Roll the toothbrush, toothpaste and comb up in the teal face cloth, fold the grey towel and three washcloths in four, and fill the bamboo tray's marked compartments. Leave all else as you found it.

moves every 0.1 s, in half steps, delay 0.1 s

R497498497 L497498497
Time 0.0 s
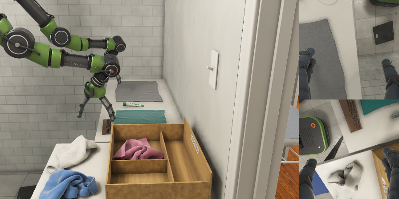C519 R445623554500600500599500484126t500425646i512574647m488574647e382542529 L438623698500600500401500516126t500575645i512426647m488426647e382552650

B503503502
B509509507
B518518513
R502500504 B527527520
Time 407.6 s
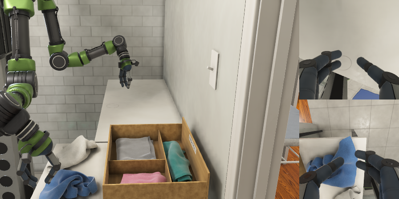C519 R424628439503600501401503484020t500482643i512519645m488520645e385579519 L469621666502600497548496413030t500524645i512477646m488477647e377587668

R496544496500470500500i500503501
R496548499500478500500
R497548500499484499500
R499546501500490500500
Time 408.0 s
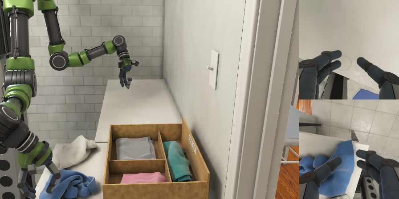C519 R424636438503600501406503465028t500477646i512522647m488522647e386577515 L469621666502600497548496413030t500524645i512477646m488477647e377587668

R499540501500494500500
R499526501
hold
hold
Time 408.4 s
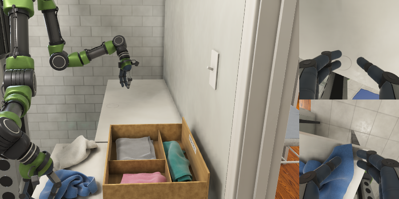C519 R424643438503600502408504461029t500476646i512523647m488522647e386576513 L469621666502600497548496413030t500524645i512477646m488477647e377587668

hold
hold
R499500501
R499502501
R499504501
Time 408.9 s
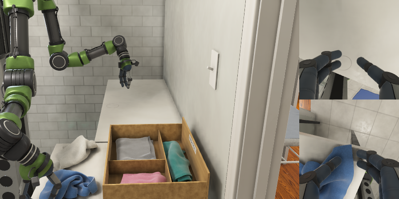C519 R424644438503600501408503461029t500476646i512523647m488522647e386576513 L469621666502600497548496413030t500524645i512477646m488477647e377587668

hold
R499504501
hold
R497504503
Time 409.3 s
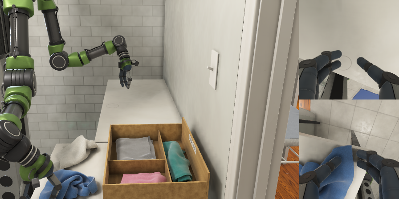C519 R424645437503600501408504461029t500476646i512523647m488522647e386576513 L469621666502600497548496413030t500524645i512477646m488477647e377587668

R497504503
R497504503
R499504501
R499506501
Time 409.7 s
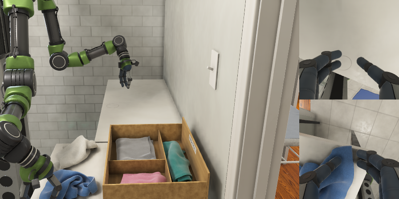C519 R424645438503600501408504461029t500476646i512523647m488522647e386576513 L469621666502600497548496413030t500524645i512477646m488477647e377587668

hold
R499498501t500499500
hold
hold
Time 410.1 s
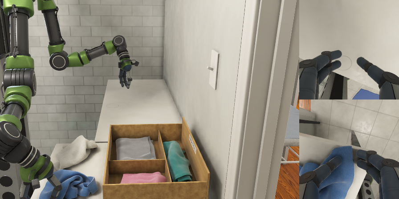C519 R424645438503600501408504461029t500476645i512523647m488522647e386576512 L468621666502600497548496413030t500524645i512477646m488477647e377587668

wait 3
R497500503
hold
R497502503
R499504501
hold
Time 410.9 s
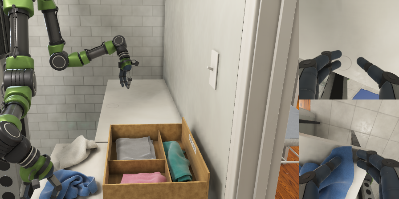C519 R424646438503600501408504461029t500476645i512523647m488522647e386576513 L469621666502600497548496413030t500524645i512477646m488477647e377587668

hold
Rm500501500
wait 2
Rt500504500i500495500m500495500
R500502503
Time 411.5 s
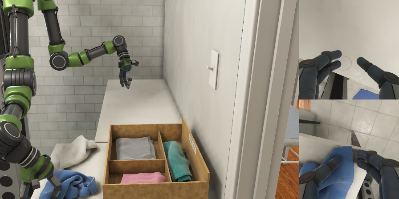C519 R424646438503600501408504461029t500476645i512523647m488523647e386576512 L469621666502600497548496413030t500524645i512477646m488477647e377587668

R502502504t500505500i500495500m500495500
R504502504t500505500i500495500m500495500
R504502504i500495500m500495500
R504504504t500504500i500495500m500495500
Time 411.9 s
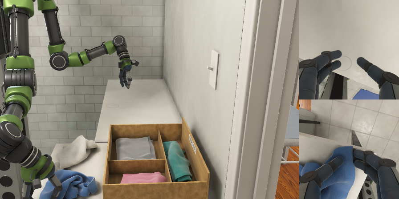C519 R425646438504600501408504461019t500481645i512517647m488516647e386576513 L469621666502600497548496413030t500524645i512477646m488477647e377587668

R504504504t500504500i500494500m500495500
R504504504t500504501i500494500m500495500
R504504504t500504501i500494500m500495500
R504504504t500504501i500494500m500494500
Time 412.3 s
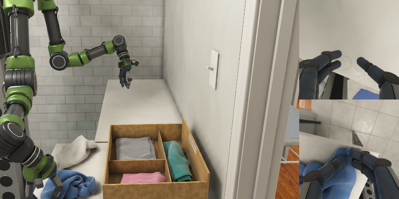C519 R426646438504600501408504461008t500486645i512511647m488511647e387576513 L468621666502600497548496413030t500524645i512477646m488477647e376587668

R504504504t500505500i500493499m500494500
Rt500505500i500493499m500494500
Rt500501500i500493499m500494499
Rt500503499i500496498m500496498
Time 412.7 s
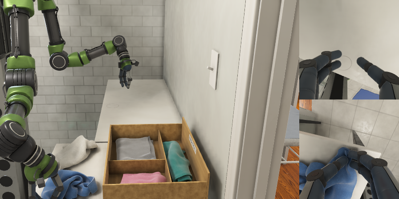C519 R427645439504600501408504461000t500489646i512507648m488506648e387576513 L468621666502600497548496413030t500524645i512477646m488477647e377587668

Rt500516492i500486493m500486493
Rt500527485i500478488m500478488
Rt500531480i500474484m500474484
Ri500475485m500474485
hold
R497502503t500529482
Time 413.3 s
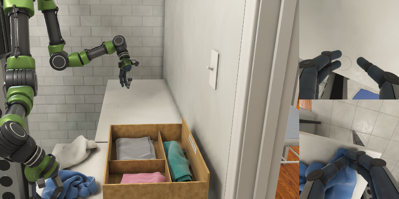C519 R427646439503600501408504461000t500492644i512504646m488504646e387576513 L469621666502600497548496413030t500524645i512477646m488477647e377587668

hold
R497490503
R499474504499498501500
R502456507
R505442510
R508434515500502500500
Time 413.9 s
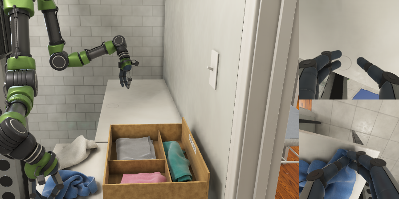C519 R427643439503600501408503460000t500492644i512504646m488504646e387577514 L469620665502600497548496413030t500524645i512477646m488477647e377587668

R509432519500506500500
R511432524500508500500
R511436526501510499500
R513444528501510499500
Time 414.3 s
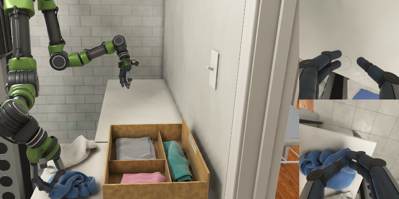C519 R429631442503600500407503463000t500492644i512504646m488504646e387578518 L469620666502600497548496413030t500524645i512477646m488477647e377587668

R513452525500510500500
R509466519
R503482511500504500500
hold
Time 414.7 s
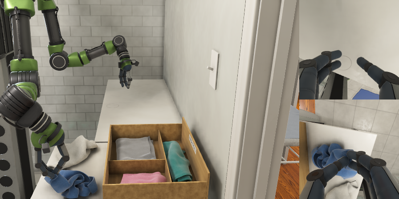C519 R431623446503600500405503468000t500492644i512504646m488504647e387580521 L469620666502600497548496413030t500524645i512477646m488477647e377587668

hold
hold
hold
R503478511500506500500
R511456521501510499500
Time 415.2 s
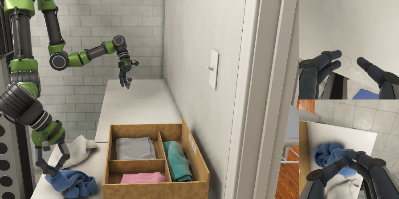C519 R432622446503600501405503468000t500492644i512504646m488504647e387580522 L469620666502600497548496413030t500524645i512477646m488477647e376587668

R517432532501516499500
R520418537501518499500
R523408540500520500500
R525402538500520500500
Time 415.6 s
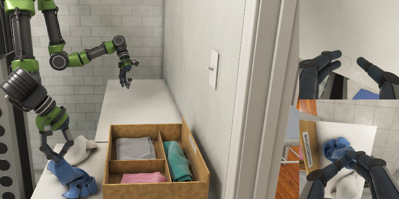C519 R435611451504600501403504477000t500492644i512504646m488504647e387581524 L469621666502600497548496413030t500524645i512477646m488477647e376587668

R526400537500518500500
R524404533501518499500
R521414527501516499500
R517428523500512500500
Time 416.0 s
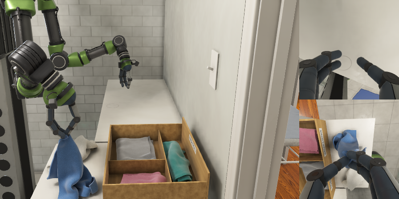C519 R439595457504600500401504488000t500492644i512504646m488504647e389581525 L469621666502600497548496413030t500524645i512477646m488477647e376587668

R509454517
R505476510500504500500
hold
hold
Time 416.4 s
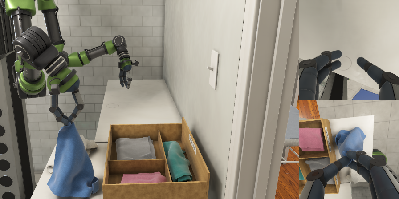C519 R441587459503600500400503493000t500492644i512504646m488504647e391580523 L469621666502600497548496413030t500524645i512477646m488477647e376587668

hold
hold
hold
hold
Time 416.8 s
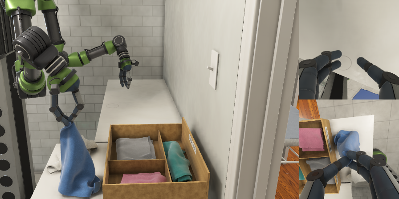C519 R441587459504600500400504493000t500492644i512504646m488504647e391580523 L468621666502600497548496413030t500524645i512477646m488477647e376587668

R496494502 L499496501
R496484502e501484499 L499484501e500486500
R499468501e501470499 L499470501e500470500
R499452501e501454499 L499454501e500456500
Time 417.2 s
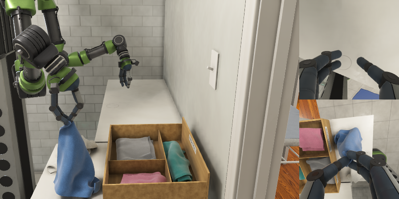C519 R441586459504600500400504493000t500492644i512504646m488504647e391579523 L469619666502600497548496413030t500524645i512477646m488477647e377586668

R497440503e503448494 L497442503e503450500
R497436503e503446494 L497438503e503448500
R497440503e501446496 L497440503e503448500
R499446501e501446499 L499446501e501448501
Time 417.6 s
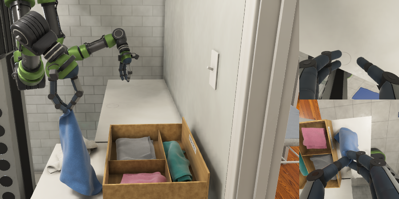C519 R441576459504600500400504493000t500492644i512504646m488504647e392571523 L469610666502600497548496413030t500524645i512477646m488477647e377578668

R499444501e501446499 L499446501e501448501
R497444503e501446499 L497446500e500448500
R497446503e501448499 L496448502e500448500
R497450503e500448500 L496450502e500448500
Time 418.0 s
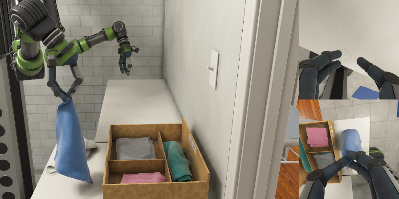C519 R441567459504600500400504493000t500492644i512504646m488504647e392562522 L469600666502600497548496413030t500524645i512477646m488477647e377569668

R496448502e500448500 L497448503e500448500
R496448502e500448500 L499448501e501448501
R497448503e500448500 L499450501e501448501
R499454501e500450503 L499458501e500448500
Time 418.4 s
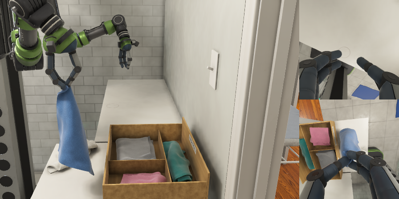C519 R441558459504600500400504493000t500492644i512504646m488504647e392553522 L469592666502600497548496413030t500524645i512477646m488477647e377561668

R499466501e499458504 L497470503e497456500
L497484503
hold
hold
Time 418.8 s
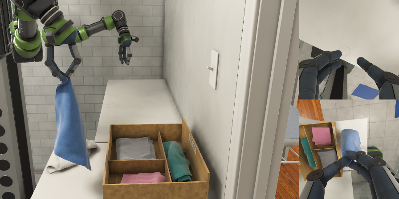C519 R441554459504600500400504493000t500492644i512504646m488504647e391546523 L469587666502600497548496413030t500524645i512477646m488477647e376553668

hold
hold
hold
hold
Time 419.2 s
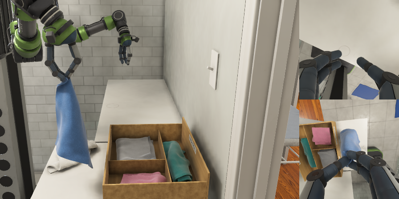C519 R441554459504600500400504493000t500492644i512504646m488504647e391546523 L469587666502600497548496413030t500524645i512477646m488477647e376553668

hold
R497498503
hold
R497498503
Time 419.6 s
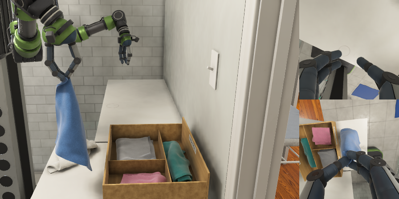C519 R441554459504600500400504493000t500492644i512504646m488504647e391546523 L469587666502600497548496413030t500524645i512477646m488477647e376553668

hold
hold
hold
hold
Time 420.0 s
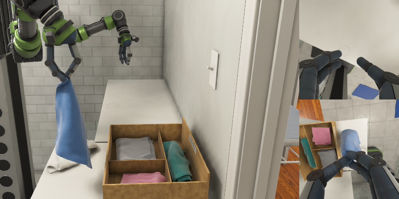C519 R441554459504600500400504493000t500492644i512504646m488504647e391546523 L469587666502600497548496413030t500524645i512477646m488477647e376553668

hold
hold
hold
hold
